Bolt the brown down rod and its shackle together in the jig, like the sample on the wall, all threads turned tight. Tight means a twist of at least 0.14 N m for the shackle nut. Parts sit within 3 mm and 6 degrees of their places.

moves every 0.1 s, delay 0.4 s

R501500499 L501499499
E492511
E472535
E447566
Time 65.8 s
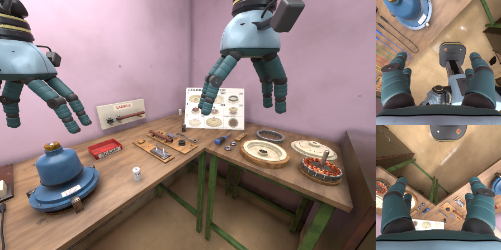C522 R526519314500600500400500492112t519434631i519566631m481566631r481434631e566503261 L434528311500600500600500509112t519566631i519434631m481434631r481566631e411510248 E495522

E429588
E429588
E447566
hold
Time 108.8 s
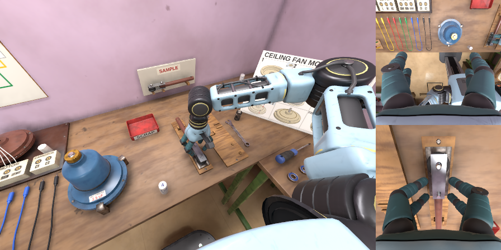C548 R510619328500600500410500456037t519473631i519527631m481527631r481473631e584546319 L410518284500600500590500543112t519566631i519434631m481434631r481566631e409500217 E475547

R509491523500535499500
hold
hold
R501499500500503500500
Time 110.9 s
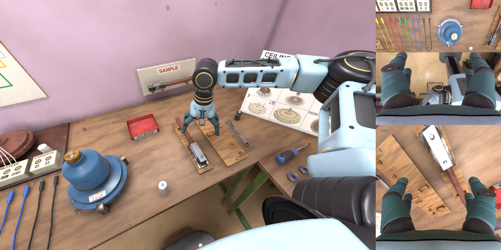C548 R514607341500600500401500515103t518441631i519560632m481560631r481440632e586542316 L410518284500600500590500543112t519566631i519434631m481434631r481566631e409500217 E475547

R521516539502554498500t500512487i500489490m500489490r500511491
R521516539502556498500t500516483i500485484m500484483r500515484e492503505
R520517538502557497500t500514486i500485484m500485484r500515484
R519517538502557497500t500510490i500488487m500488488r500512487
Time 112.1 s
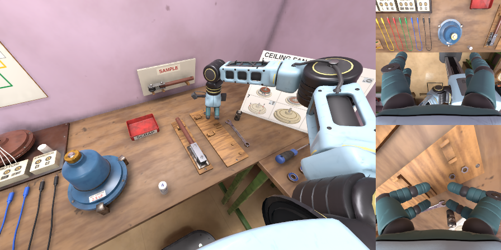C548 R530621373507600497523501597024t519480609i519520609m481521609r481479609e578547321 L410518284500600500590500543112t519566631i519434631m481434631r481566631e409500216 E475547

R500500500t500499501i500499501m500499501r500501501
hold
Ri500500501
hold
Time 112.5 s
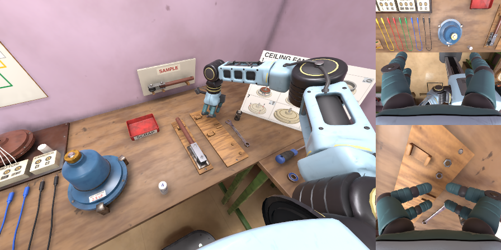C548 R531623376507600495554500584020t519482608i519518608m481518608r481481609e575548322 L410518283500600500590500543112t519566631i519434631m481434631r481566631e409500216 E475547

R500499499
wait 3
R501508500500495500500
R501517500501489500500
R502523501501484499500
R502522501501482500500
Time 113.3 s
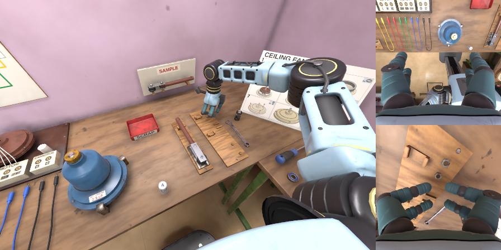C548 R531623377507600495556500583020t519482609i519518609m481518609r481482609e575548322 L410518284500600500590500543112t519566631i519434631m481434631r481566631e409500216 E475547

R501515501501486500500
hold
hold
hold
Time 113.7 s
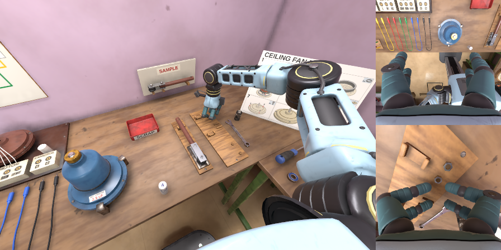C548 R531628377508600496546500589020t519482609i519518609m481518609r481482609e574550323 L410518284500600500590500543112t519566631i519434631m481434631r481566631e409500216 E475547

hold
Rt500505500i500495500m500495500r500505500
hold
Rt500505500i500495500m500495500r500505500
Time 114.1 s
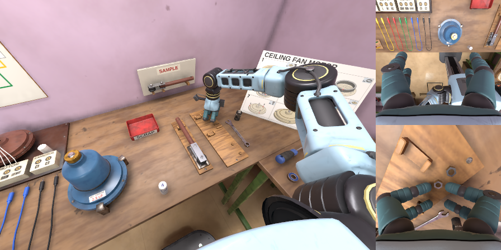C548 R531631377508600497537499593020t519482609i519518609m481518609r481482609e574552323 L410518283500600500590500543112t519566631i519434631m481434631r481566631e409500216 E475547

Rt500505500i500495500m500495500r500505500
Rt500505500i500495500m500495500r500505500
Rt500501500i500499500m500495500r500505500
Rt500499500i500501500m500495500r500505500
Rm500495500r500505500
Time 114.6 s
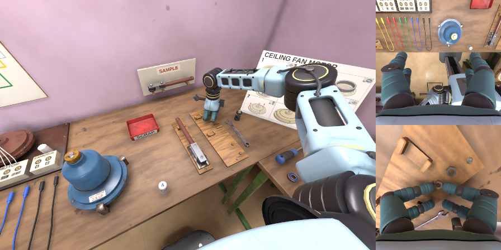C548 R531631377508600497537499593011t519487609i519514609m481514609r481486609e574552323 L410518284500600500590500543112t519566631i519434631m481434631r481566631e409500216 E475547

Rt500502499i500497498m500499499r500501499
Rt500504498i500494497m500498497r500502497
hold
hold
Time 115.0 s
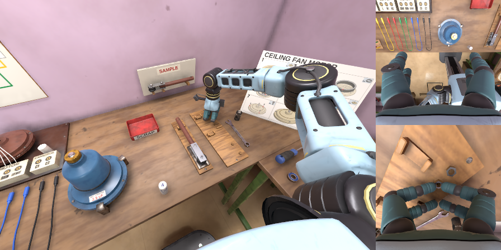C548 R531631377508600497537499593008t519489609i519512610m481508609r481492609e574552323 L410518284500600500590500543112t519566631i519434631m481434631r481566631e409500217 E475547

Rt500502499i500496498m500498498r500503498
Rt500503499m500497498
hold
hold
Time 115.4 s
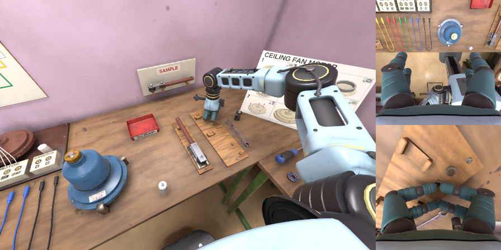C548 R531631378508600498537499593003t519491608i519510608m481506607r481494608e574552323 L410518284500600500590500543112t519566631i519434631m481434631r481566631e409500217 E475547

R501497499t500502499m500498499r500502499
R501494499i500497498m500499499r500501499
R501489499e498494501
R500484499500499500500i500498499m500499500r500501500
R500480500500491500500
R501477501500482500500t500501500m500499500r500501500
R501474502500472500500
R500472502500466500500
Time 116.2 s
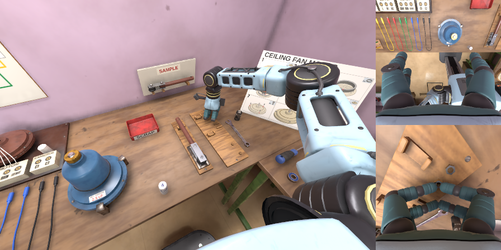C548 R532629377508600497537499593003t519491609i519510608m481507608r481493608e574551323 L410518284500600500590500543112t519566631i519434631m481434631r481566631e409500216 E475547

R498472498500460500500e504488497
R497473493500457500500
R495478486500454500500
R493483481500451500500
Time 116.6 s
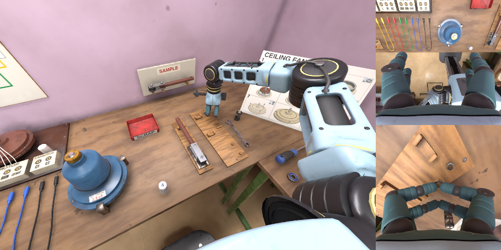C548 R532622378508600499519499598003t519491609i519510609m481507608r481493608e575548322 L410518284500600500590500543112t519566631i519434631m481434631r481566631e409500216 E475547

R491489477500449500500t500502499
R490494475499447499500
R488496473499445500500e512499494
R487498472499443500500e511498494
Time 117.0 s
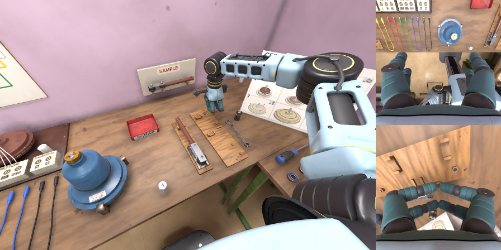C548 R530614376508600504467499594003t519491609i519510609m481507608r481493608e580545320 L410518284500600500590500543112t519566631i519434631m481434631r481566631e409500216 E475547

R486498471499442500500
R485498470499440500500
R484498468499439500500
R484498467499439500500e507500496
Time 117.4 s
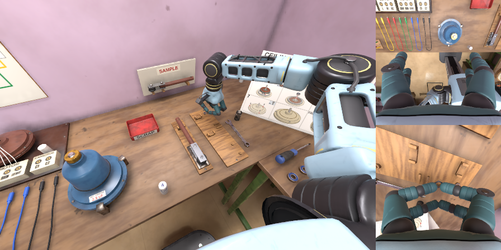C548 R527612368505600507420500561003t519491609i519510609m481507608r481493608e584544318 L410518284500600500590500543112t519566631i519434631m481434631r481566631e409500217 E475547

R484498466500438500500
R484497464500438500500
R484498462499438500500
R485498461499438500500
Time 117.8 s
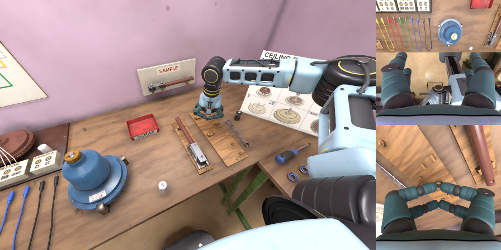C548 R523612360501600508400500509003t519491609i519510609m481507608r481493608e587545317 L410518284500600500590500543112t519566631i519434631m481434631r481566631e409500217 E475547

R486498459499438500500e503500498
R488498459499438500500e503499498
R489498458499439500500e501498499
R491498457499440500500e501499499
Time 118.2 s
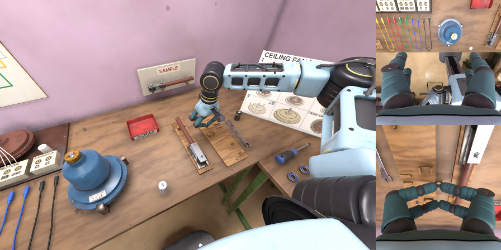C548 R518611349496600507416501446003t519491609i519510609m481507608r481493608e589545315 L410518284500600500590500543112t519566631i519434631m481434631r481566631e409500217 E475547

R492498458499442500500e500499500
R494498458499443500500
R495499461500445500500
R497499463499447500500
